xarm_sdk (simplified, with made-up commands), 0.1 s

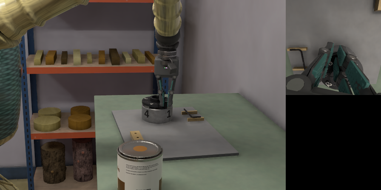R 669 22 96, 1 0 -100, -95 32 -1, 12. Base. Camera 300 -1291 517, 21 94 -29, 98 -21 2
arm.set_servo_cartesian([669.3, 22.2, 96.3, -179.6, -0.1, -108.8])
arm.set_gripper_position(93)
base.move(0.0, 0.0, 0.0)

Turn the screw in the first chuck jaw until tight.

arm.set_servo_cartesian([675.7, 22.6, 95.7, -179.6, -0.1, -91.9])
arm.set_gripper_position(105)
base.move(-0.1, 0.0, 0.0)
